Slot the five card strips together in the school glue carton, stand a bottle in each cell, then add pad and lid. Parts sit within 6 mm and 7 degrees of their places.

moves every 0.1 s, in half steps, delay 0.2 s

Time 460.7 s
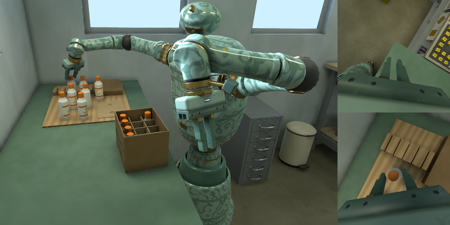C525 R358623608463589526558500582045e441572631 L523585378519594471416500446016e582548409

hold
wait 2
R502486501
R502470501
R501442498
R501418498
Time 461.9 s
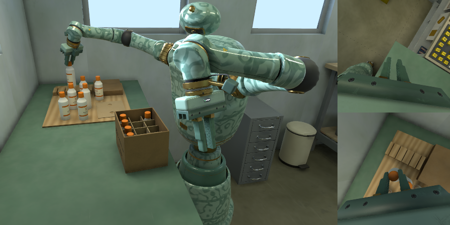C525 R359599607463589526557500582025e441566630 L522585378519594471416500446016e582548409

R561454420500474500500e512482508
R567464415500472500500e508480503
R569466412500472500500
R568468411500470500500
R568468411500470500500
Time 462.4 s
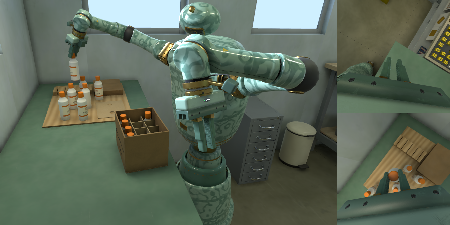C525 R373586589458589518539500592025e442560630 L523585378519594471416500446016e582548409

R572474408498470499500
R572478408498470499500
R573486407500470500500
R572492408500470500500
R574498408498470499500
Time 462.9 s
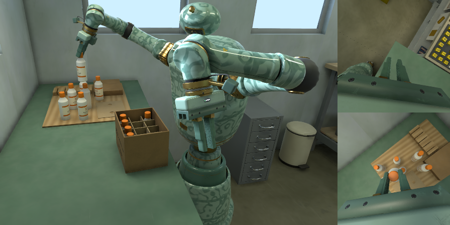C525 R391579566455589506514500599025e441555627 L523585378519594471416500446016e582548409

R574500408499470497500
R574500408500470500500
R573500407500470500500
R573500407498468499500
R574500408498468499500
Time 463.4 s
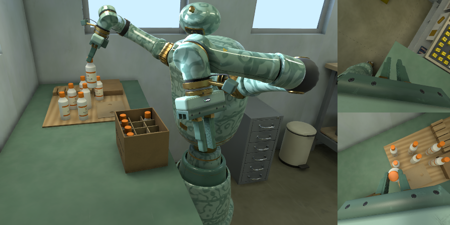C525 R410579542455589495487500599025e437550616 L522585378519594471416500446016e582548409

R576500409500470500500
R576500409500470500500
R575500406498470499500
R575500406498468499500
R575500406500468500500
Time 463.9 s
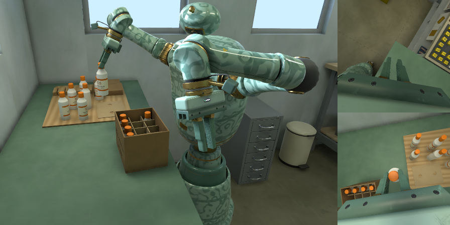C525 R430579516459589482459500591025e432543594 L523585378519594471416500446016e582548409

R577500407500470500500
R576498409498470499500
R577500407498468499500
R577500407498468499500
R576500409498470499500e523502409
